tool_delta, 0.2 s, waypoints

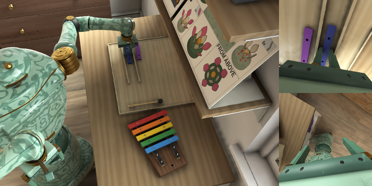R -316 916 327, 0 100 0, -61 0 -79, 110. L -70 1183 1132, 1 100 0, -98 1 -18, 21. Base. Camera 1206, 0 82 58, 100 0 0

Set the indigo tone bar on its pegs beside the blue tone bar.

R500500500 L500500494500500500479 B500500500
